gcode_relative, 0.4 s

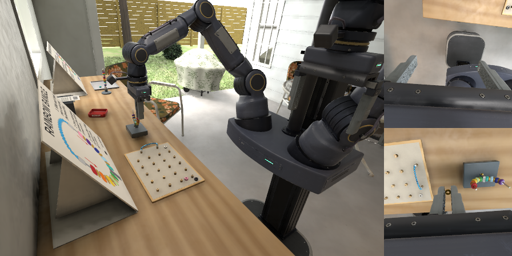R 529 -290 122, 0 0 -100, 0 -100 0, 10. L 341 243 305, 0 0 -100, 0 -100 0, 110. Base. Camera 765 431 466, -49 -74 -47, -85 53 5

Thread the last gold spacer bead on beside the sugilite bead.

T1 G91 G1 X-5.4 Y-83.7 Z2.8 A0.0 B0.0 C0.0 S0.0
T2 G91 G1 X0.0 Y-0.4 Z0.1
